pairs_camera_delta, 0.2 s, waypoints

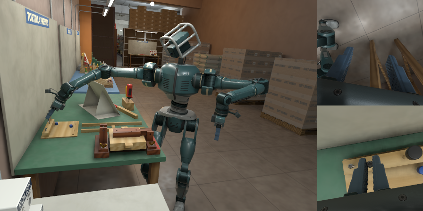R -675 67 1246, -59 81 4, -34 -29 89, 10. L 319 166 1112, -9 96 28, -34 23 -91, 56. Base. Camera 1387, 8 -95 -29

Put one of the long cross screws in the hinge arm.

R: position x=+33 y=-17 z=-13 rotation rx=+1.5 ry=-5.2 rz=-2.4 grip=-3 | L: position x=+0 y=+0 z=+0 rotation rx=-0.1 ry=+0.2 rz=+0.2 | base forward=+0 left=+0 turn_left=+0.0
